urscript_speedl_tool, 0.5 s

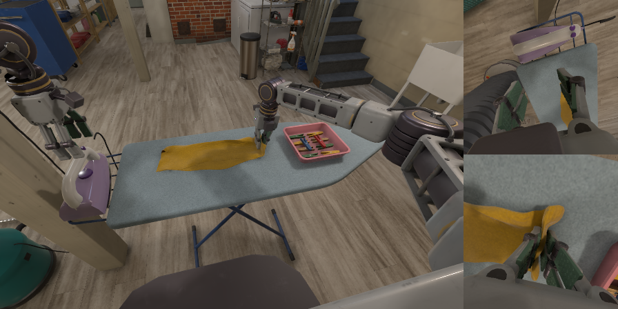R 120 549 615, -7 100 -2, 99 8 14, 11. L -396 338 378, 0 100 1, -21 -1 98, 70. Camera 1447, 0 71 70, 100 0 0

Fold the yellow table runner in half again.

speedl(in_tool([0.000, -0.016, 0.003, 0.00, 0.01, 0.01]), a=5) # right
rq_move(252) # right
speedl(in_tool([0.000, 0.001, -0.001, 0.00, 0.00, 0.00]), a=5) # left
rq_move(96) # left
